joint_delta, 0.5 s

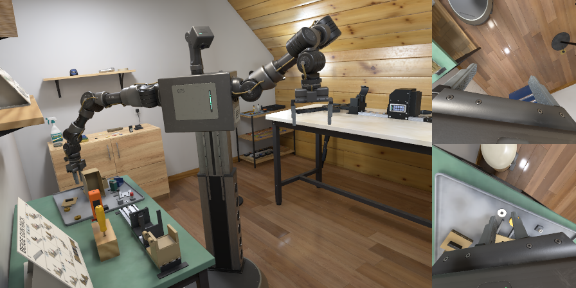R joints 78 99 -146 66 -24 24 -15, 72 -806 908, 0 0 -100, -100 6 0, 31. L joints -4 123 9 119 -75 30 128, 353 513 1282, 0 0 -100, 0 100 0, 110. Torso joints 899. Base. Camera 1465 471 1527, -92 -27 -27, -25 96 -9

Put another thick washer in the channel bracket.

R265388480468782517721500 L503499499502499500500500 B500500500
